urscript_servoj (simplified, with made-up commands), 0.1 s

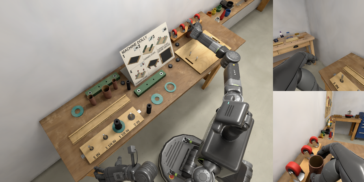R joints 74 75 -65 58 -151 63 -64, 496 -815 99, 52 -35 -78, -34 -92 18, 39, tips 15 18 125, 23 73 125, 7 71 125, -10 40 62, -21 39 56. L joints 77 71 -24 125 -125 109 -88, 447 391 313, 54 -18 -82, -53 -83 -18, 96, tips 15 12 123, 21 -106 124, 4 -106 125, -13 -107 122, -28 -104 102. Torso joints 231. Base. Camera 270 392 1200, 26 -39 -89, -86 -51 -3
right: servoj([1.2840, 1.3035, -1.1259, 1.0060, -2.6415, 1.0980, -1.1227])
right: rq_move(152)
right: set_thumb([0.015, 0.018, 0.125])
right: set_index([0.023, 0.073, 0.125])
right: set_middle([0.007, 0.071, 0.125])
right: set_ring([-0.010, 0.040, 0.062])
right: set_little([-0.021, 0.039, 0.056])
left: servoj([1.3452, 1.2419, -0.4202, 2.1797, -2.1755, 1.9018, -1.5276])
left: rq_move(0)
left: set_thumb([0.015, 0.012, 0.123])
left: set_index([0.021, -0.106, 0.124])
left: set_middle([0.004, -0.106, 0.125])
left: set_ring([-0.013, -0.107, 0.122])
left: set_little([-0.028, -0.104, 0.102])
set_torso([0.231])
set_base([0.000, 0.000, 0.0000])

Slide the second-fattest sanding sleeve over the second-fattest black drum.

right: servoj([1.3308, 1.3443, -1.1006, 1.1104, -2.6305, 1.1829, -1.1652])
right: rq_move(193)
right: set_thumb([0.015, 0.029, 0.122])
right: set_index([0.023, 0.066, 0.124])
right: set_middle([0.007, 0.065, 0.124])
right: set_ring([-0.010, 0.040, 0.060])
right: set_little([-0.020, 0.039, 0.055])
left: servoj([1.3445, 1.2430, -0.4195, 2.1801, -2.1748, 1.9010, -1.5274])
set_base([0.000, 0.000, 0.0001])
